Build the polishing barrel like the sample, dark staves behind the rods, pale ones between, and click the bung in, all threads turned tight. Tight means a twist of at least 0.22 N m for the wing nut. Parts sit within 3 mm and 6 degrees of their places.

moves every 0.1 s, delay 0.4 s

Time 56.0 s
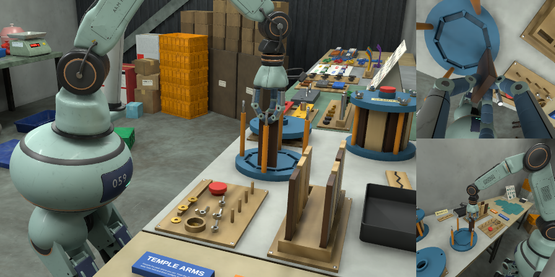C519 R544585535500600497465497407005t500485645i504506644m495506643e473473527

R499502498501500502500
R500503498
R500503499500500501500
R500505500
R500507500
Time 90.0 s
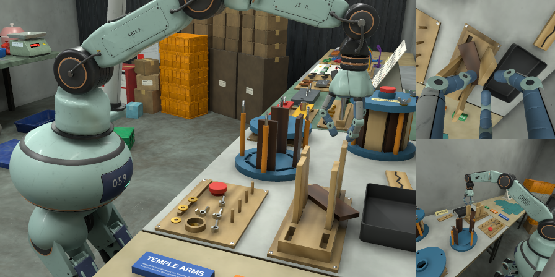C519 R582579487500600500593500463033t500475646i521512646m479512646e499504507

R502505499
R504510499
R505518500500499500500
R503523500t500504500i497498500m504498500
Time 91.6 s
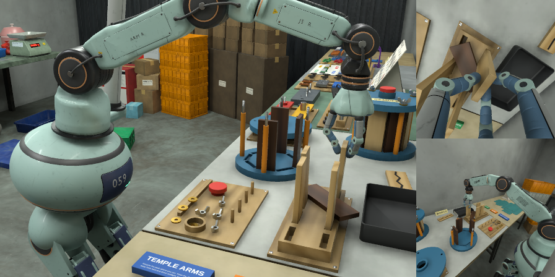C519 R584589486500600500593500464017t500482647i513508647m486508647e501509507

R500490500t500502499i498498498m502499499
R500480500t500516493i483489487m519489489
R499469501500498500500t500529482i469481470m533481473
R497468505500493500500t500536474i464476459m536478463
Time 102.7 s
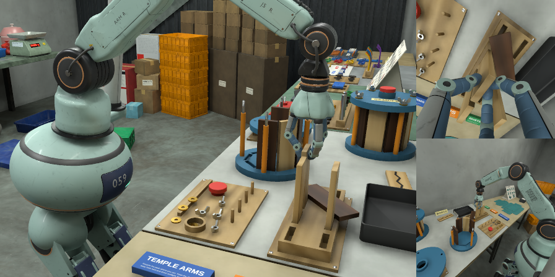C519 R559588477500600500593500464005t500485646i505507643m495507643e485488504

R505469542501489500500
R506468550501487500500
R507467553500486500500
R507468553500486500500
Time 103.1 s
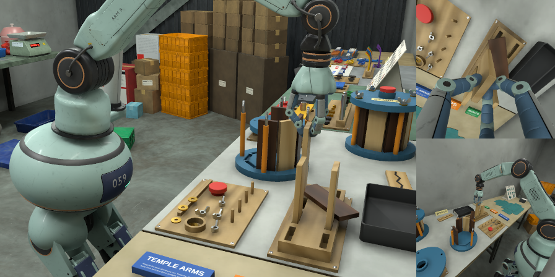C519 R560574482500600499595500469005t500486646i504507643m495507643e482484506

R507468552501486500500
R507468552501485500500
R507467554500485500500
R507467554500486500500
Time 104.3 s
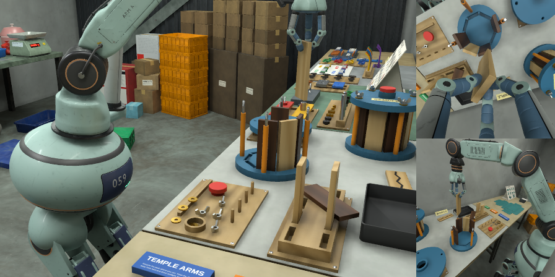C519 R568537549500600499595500530005t500486646i504507643m495507643e482480533

R500561503500499500500
R500560501
R500554500
R500543500
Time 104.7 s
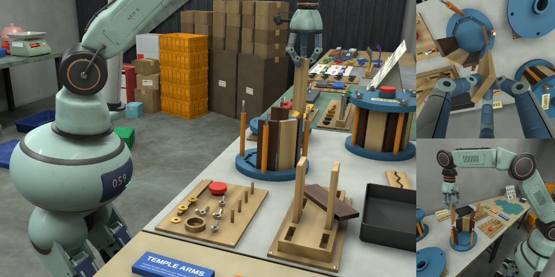C519 R569553560500600500592500540005t500486646i504507643m495507643e485484538

R499529500
R499518500
R500508499
hold
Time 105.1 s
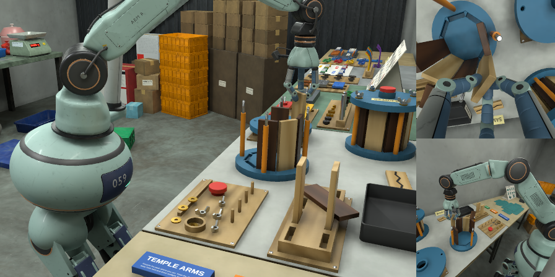C519 R569578561500600500591500541005t500486646i504507643m495507643e489488539

R500499500
hold
hold
hold
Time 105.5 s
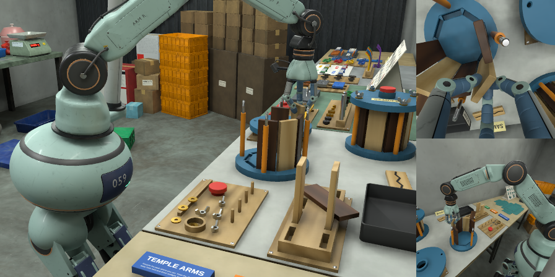C519 R569585560500600500591500541005t500486646i504507643m495507643e491491540

R498500500
R496501499500499499500
R495501499
R496501499
R498502500
R499503500
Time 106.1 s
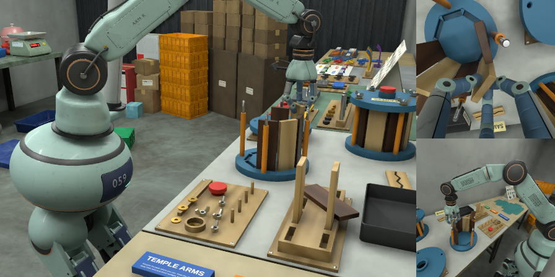C519 R569585560500600500591500541005t500486646i504507643m495507643e491490540

R500505500
R500507500
R500507500
R500505500
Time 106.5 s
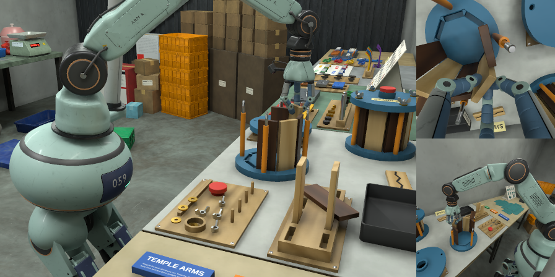C519 R567586560501600500591499541005t500486646i504507643m495507643e490489539

R500505500
R500504500
R500502500
hold
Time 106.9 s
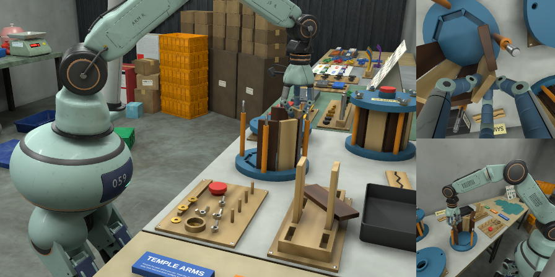C519 R567588560501600500591499541005t500486646i504507643m495507643e490490539

hold
Rt500519490i481486485m519486485
Rt500501500i499500500m501500500
Rt500498500i502501500m498501500
R500501500t500496500i503502500m497502500
Rt500494499i507502500m493502500
Rt500494500i509502502m492502502
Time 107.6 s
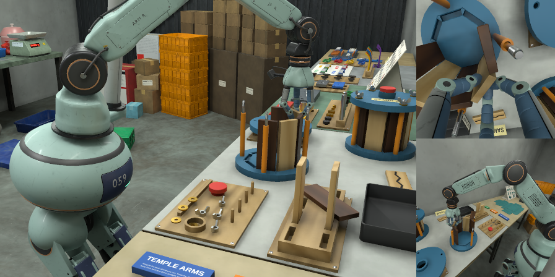C519 R567590560501600500591499541006t500485646i505507643m494507644e491490540

Rt500497500i509501502m492502502
Ri507501502m494501502
hold
hold
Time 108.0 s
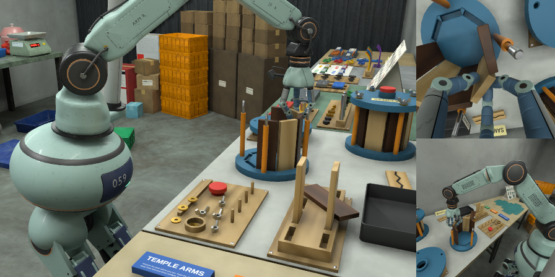C519 R567590560501600500591499541019t500479646i511510644m488510645e491491540

R500493500m498500500
R500484499
R500470495m499500500
R501460489t500494500i507503500m494503500
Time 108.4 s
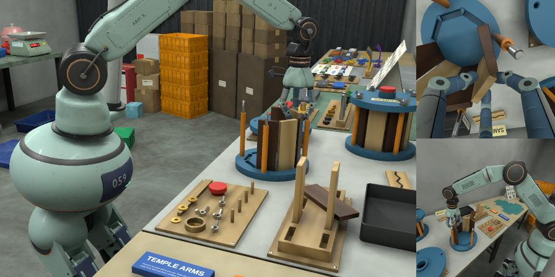C519 R567590560501600500591499541027t500478646i518511646m482511647e491491539

R502461475t500482500i517509500m484509500
R503470460t500471500i526514500m475515500
R504485448t500477500m479512500
R504496440500501501500
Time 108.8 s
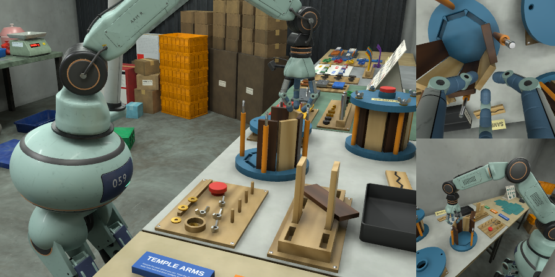C519 R568578558501600500591499542030t500476646i519512646m480511647e488486538

R504502437i505503500
R505503435
R505503436500501500500
R505504437
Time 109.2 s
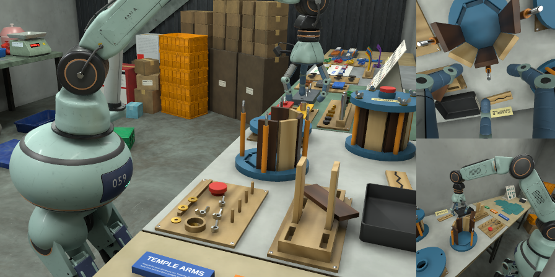C519 R569570537501600500591499541085t500449646i543525646m457525647e486483529

R504511439
R504520442499501500500
R504533451
R503546462500501500500
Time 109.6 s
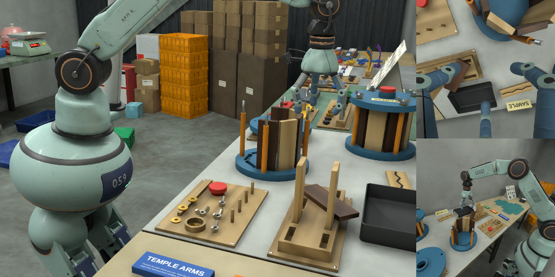C519 R571571512500600501592499540088t500448646i545526647m455526647e487485520

R501550478
R500548489
R500536497499500500500
R500523500
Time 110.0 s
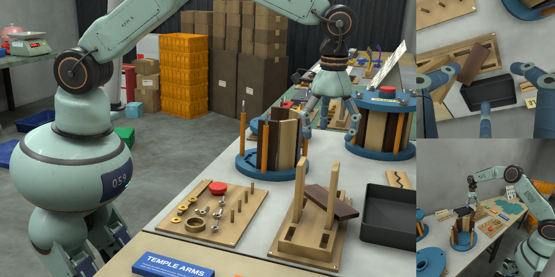C519 R572582489500600501592500539088t500448646i545526647m455526647e491492510

R500510501
hold
hold
R500505500
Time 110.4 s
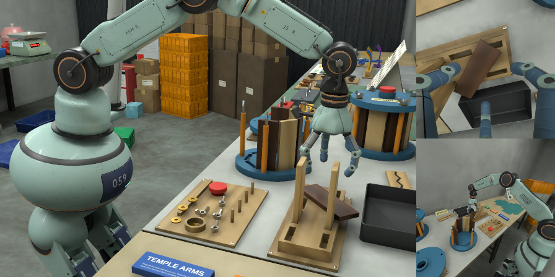C519 R573600485500600501592500539088t500448646i545526647m455526647e496501505

R500511500501500499500
R500518500
R499522500501500499500
R499522500
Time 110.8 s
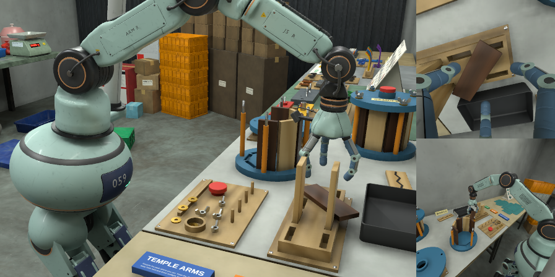C519 R573602485500600500592500539088t500448646i545526647m455526647e497502505

R500518500
R500515500
R500512500
R500506500
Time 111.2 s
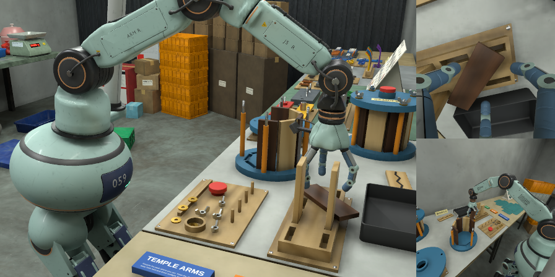C519 R572610485501600502592498539088t500448646i545526647m455526647e498505505

hold
hold
Rt500505500i495498500m504498500
hold
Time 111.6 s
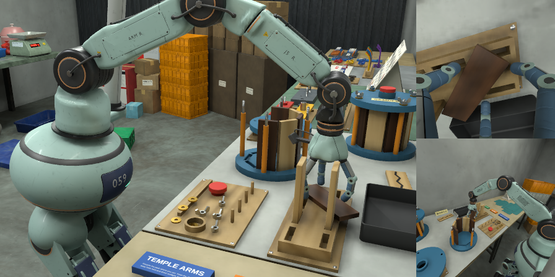C519 R573616485501600502592498539088t500448646i545526647m455526647e500508504

Rt500505500i496498500m504498500
Rt500505500i496497500m504498500
Rt500505500i496497500m504498500
Rt500500501i496497500m504497500
Rt500499500i496497500m504497500
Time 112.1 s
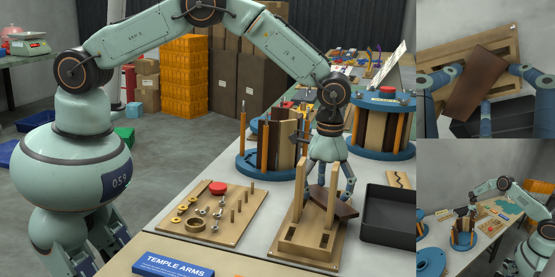C519 R573616485501600502592498539080t500452646i541524647m458524647e500508504

Ri496497500m499500500
Rt500508499i492495499m508495499
Rt500525494i474485490m527484490
Rt500539486i460476478m542475477
Rt500542483i460474473m541474473
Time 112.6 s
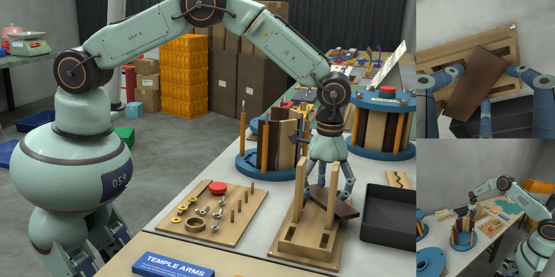C519 R573616485501600502592498539073t500453647i537522647m462522647e500508504

Rt500546480i470473477m530473478
R500501500i479474482m521474482
Rt500545481i486474486m514474486
Ri486473484m514473485
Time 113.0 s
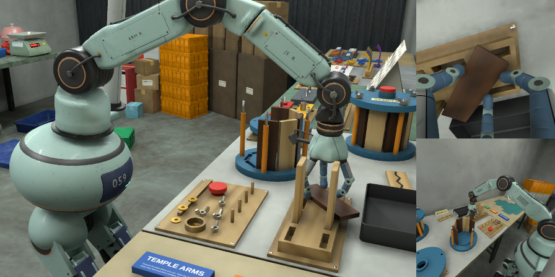C519 R573615485502600502592498539050t500455646i519519642m481519642e500508504

hold
Rt500525494i491485493m508485493
Rt500501500i499500500m500500499
Rt500498500i502501500m498501500
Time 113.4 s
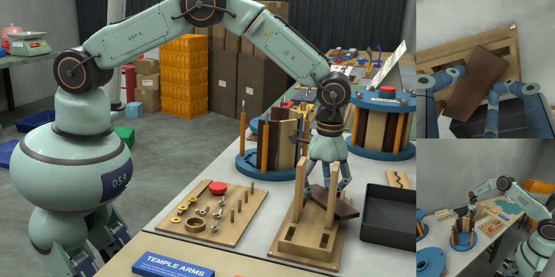C519 R573616485502600502592498539041t500456646i506520639m494520639e500508504

Rt500496500i504502500m496502500
Rt500490500i517507504m483507504
Rt500485500i529507506m471507506
Rt500492500i528506506m472506506
Rt500501500i521501503m479501503
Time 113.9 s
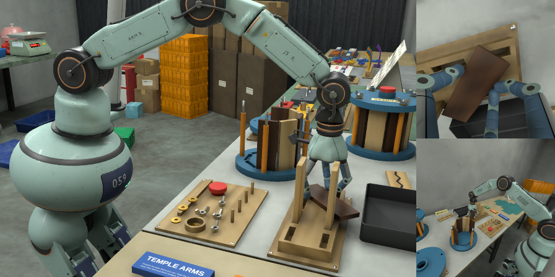C519 R572616485501600502592498539045t500453646i508521639m492521639e500508504

Rt500508500i512499501m489499501
Rt500506500m494499500
R500497500
R500493500i502500500
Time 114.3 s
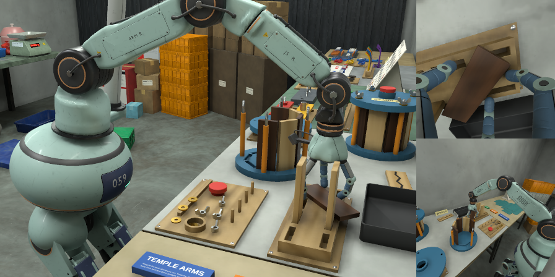C519 R572616485501600502592498539082t500442646i535527646m465527646e500508504

R499491501500497500500m498500501
R498493501500491500500
R496496502500485500500
R494498502499479500500
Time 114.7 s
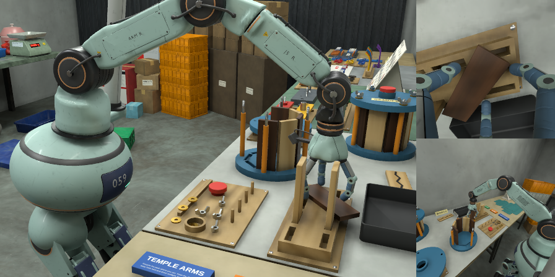C519 R572614485501600502592498539085t500448646i543525646m457526646e500508504

R494499503499476500500
R494500503499476501500
R495500502499480501500
R496500502500486500500
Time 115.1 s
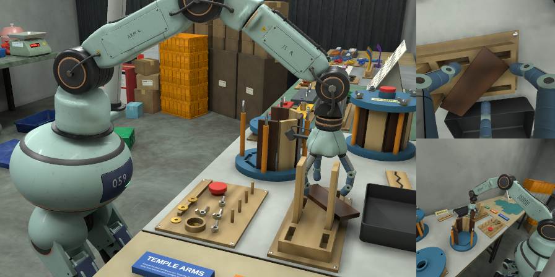C519 R571612486501600502585498553087t500448646i544525646m455526647e499506504

R498500501500493500500
R499500500500497500500
R500500500
hold
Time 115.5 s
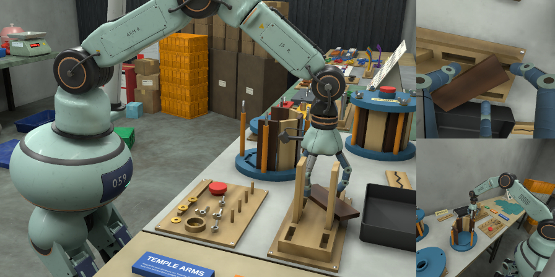C519 R569612487500600500562499579087t500448646i544525646m455526647e497503505

hold
R500505500500501500500
R501509501
R501510501
R500508500
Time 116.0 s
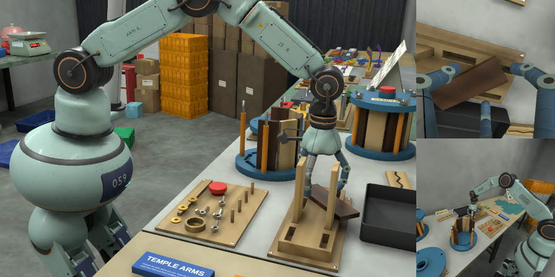C519 R568612487500600500560499580087t500448646i544525646m455526647e497503505

R500505500
R500502500
hold
Rt500505500i495498500m504497500
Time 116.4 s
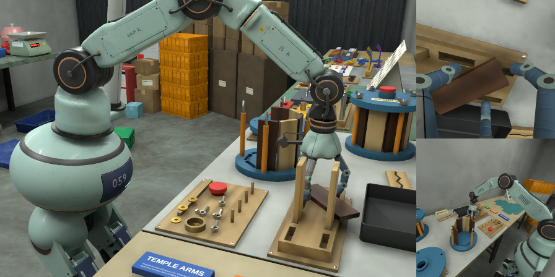C519 R569615487500600500560500580087t500448646i544525646m455526647e498505505

hold
Rt500505500m504498500
Rt500505500i496497500m504498500
Rt500505500i496497500m504498500
Rt500505500i496497500m504497500
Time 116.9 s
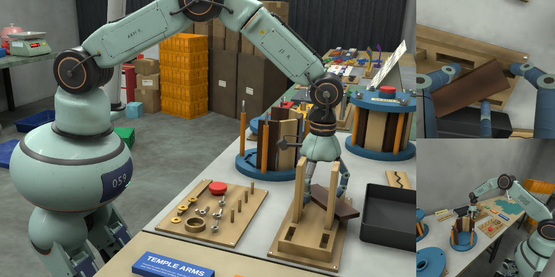C519 R569616487500600500560499580083t500451646i543525646m457525647e499505505

Rt500505500i496498500m505497500
Rt500505500i501500500m500500499
Rt500505500
Rt500505500
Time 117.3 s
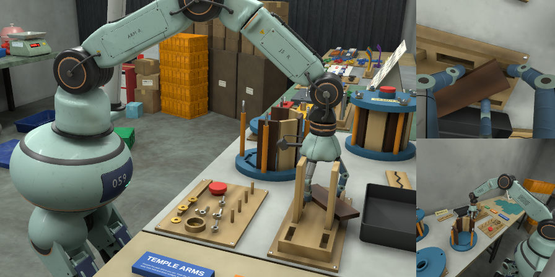C519 R569616487500600500560499580072t500457646i539522646m461522647e499505505

Rt500505500
Rt500505500
Rt500501499i499500500m501499500
Rt500515495i480489495m520488495
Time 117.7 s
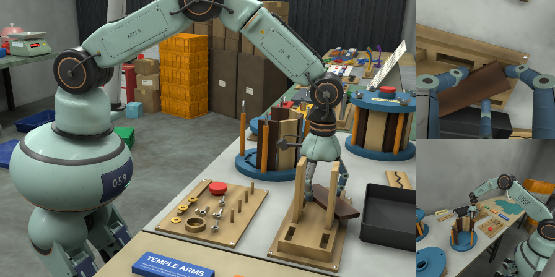C519 R569616487500600500560499580068t500462647i538522646m462522646e499505505

Rt500529488i462479484m538478484
Rt500537480i455474473m548472471
Rt500535481i461478476m548471470
Ri469483481m545468470
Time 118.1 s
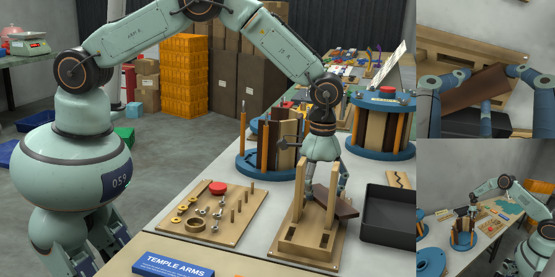C519 R569616487500600500560500580067t500465647i539522646m461523646e499505505

Ri480492490m540462470
Rt500533482i489498497m535458471
Ri488499496m533456471
Rt500534481m531455472
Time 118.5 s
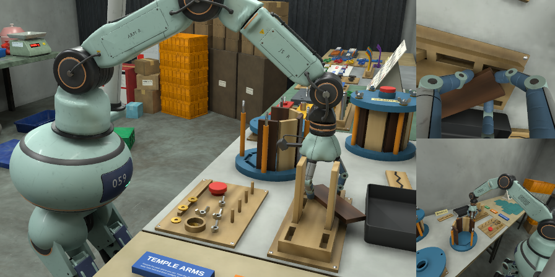C519 R569616487501600500560500580044t500471644i518509640m469527645e499505505

R500497504i488500496m530454473
R499495508t500532482i489501496m530454471
R499493512i490502498m531453471
R499491515i493502498m531453470
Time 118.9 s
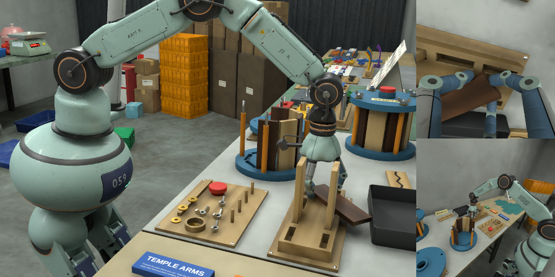C519 R569617487500600500560500580040t500471644i514506639m473529644e499505505

R499488514
R499485511i495500499
R499475507
R499465503
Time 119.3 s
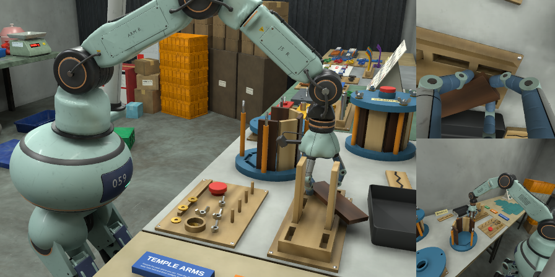C519 R568615490500600500560499580040t500471644i512508639m471527645e498504507

R500455500t499533482i496499499
R501449499
R501446500
R500445500t499533482i498499499
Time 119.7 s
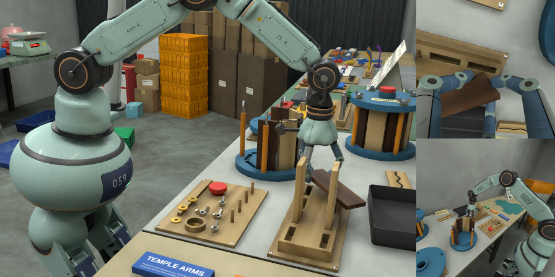C519 R568608495500600500560499580041t500471644i512510641m471527645e496499510

R500452500
R500460499
R501473500t499533482i499499500m531454470
R500484500
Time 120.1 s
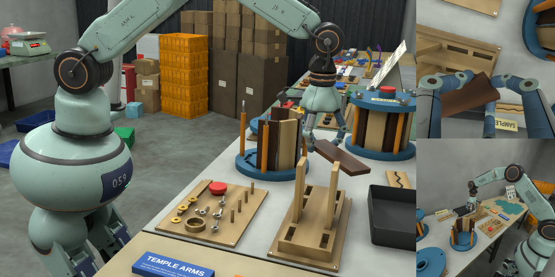C519 R568586495501600500560499580041t500471644i512510641m471527645e489490511

R500492500t499533481i500499500
Rt499533481
Rt499533481
Rt499533482
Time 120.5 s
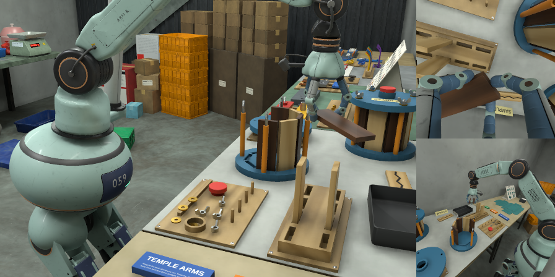C519 R568569495501600501560499580041t500471644i512510641m471527645e485485512

R499502501500501501500
R491510504505502503500
R483519508511503505500t499533481i500500501
R479523509514504506500
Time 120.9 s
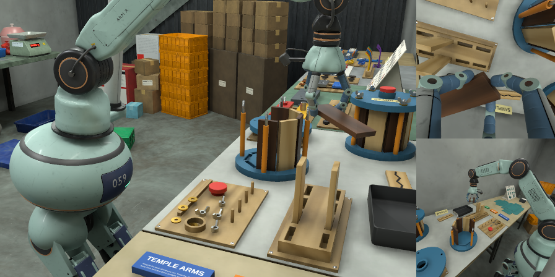C519 R568567495500600501560499580041t500471644i513510641m471527645e485485512

R480521510515505506500
R481519511515505506500t499533481i499499499
R481517512515505506500t499533482
R483515511515506505500
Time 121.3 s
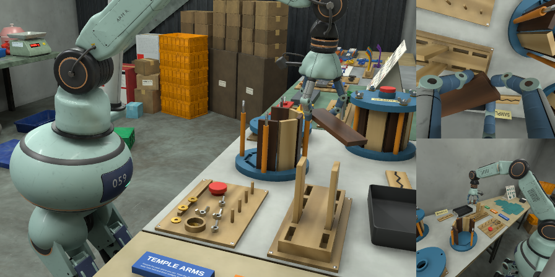C519 R564571497496600508562496578041t500471644i513510642m471527645e485485511

R484512511515506504500
R485511511515506504500t499533481
R486509511515507503500t499533481i500500501
R488508510514507502500
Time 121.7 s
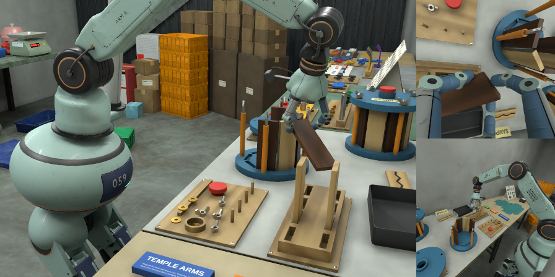C519 R555580502489595531569485571041t500471644i514510642m471527645e486487507

R489506509514508502500
R490505508514508502500
R492504507514509501500
R494502506514509501500
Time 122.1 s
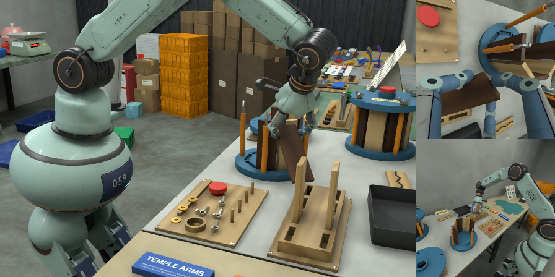C519 R548585509489583554577473558042t500471644i514510642m471527645e486489501

R495501505514509500500
R496500504513510500500
R497500503513511500500t499532483i478485479m534459473
R498499501513511499500
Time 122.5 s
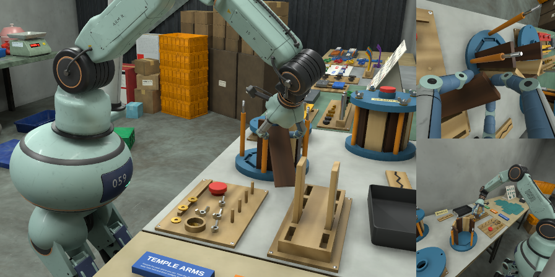C519 R545586512494572569583465543042t500471644i514510643m471527645e485490498

R499499499512511499500t499532483i492495494m532456472
R500498498511512499500t499533483i501501502m533455470
R500498496511513498500t499533483i511507510m532455471
R501498494511513498500t499533482i506504505m532456471
